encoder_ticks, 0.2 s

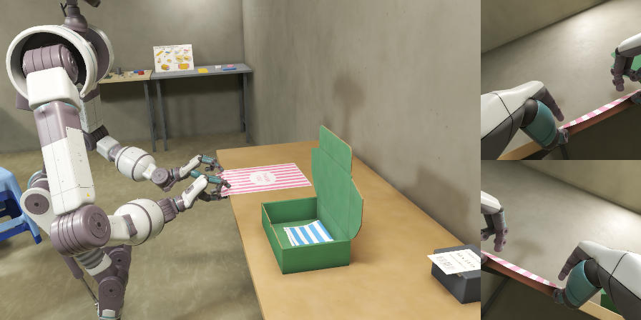R joints 25 39 -69 106 -95 -65 123, 530 -51 7, 91 19 -37, 37 -1 93, 10, tips 21 37 153, 23 79 155, 9 54 93. L joints 2 34 -36 107 -116 -44 138, 526 137 6, 91 -19 -37, -38 0 -93, 9, tips 22 -36 153, 24 -77 155, 9 -54 93. Torso joints 521. Base. Camera 406 -1452 666, 13 93 -36, 99 -15 -5
2332,2487,1265,3252,964,1310,3442,10,21,37,153,23,79,155,9,54,93,2070,2440,1639,3269,732,1548,3614,9,22,-36,153,24,-77,155,9,-54,93,521,0,0,2048

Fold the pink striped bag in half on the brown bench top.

2331,2489,1266,3259,967,1311,3436,4,21,42,153,23,75,155,8,54,93,2066,2441,1642,3277,736,1551,3608,3,21,-41,153,24,-73,155,9,-54,93,521,0,0,2048
